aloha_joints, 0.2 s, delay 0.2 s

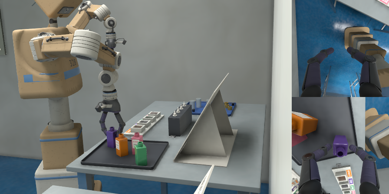R joints 99 53 -118 130 -70 -9 22, 276 -320 912, 0 0 -100, -79 62 1, 48, tips 0 -33 146, 0 32 146. L joints 153 52 -127 136 -76 35 -104, 268 333 1122, 0 0 -100, 0 -100 0, 34, tips 0 26 146, 0 -25 147. Torso joints 559. Base. Camera 360 -1686 1357, 4 98 -21, 100 -6 -5
[2.669, 0.908, -2.218, 2.367, -1.332, 0.615, -1.822, 0.27, 0.000, 0.026, 0.146, 0.000, -0.025, 0.147, 1.735, 0.929, -2.061, 2.269, -1.224, -0.158, 0.384, 0.38, 0.000, -0.033, 0.146, 0.000, 0.032, 0.146, 0.559, 0.000, 0.000, 0.000]

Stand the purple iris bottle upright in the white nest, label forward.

[2.669, 0.908, -2.218, 2.367, -1.332, 0.615, -1.822, 0.27, 0.000, 0.026, 0.146, 0.000, -0.025, 0.147, 1.737, 0.928, -2.060, 2.270, -1.226, -0.155, 0.387, 0.25, 0.000, -0.024, 0.146, 0.000, 0.023, 0.146, 0.559, 0.000, 0.000, 0.000]
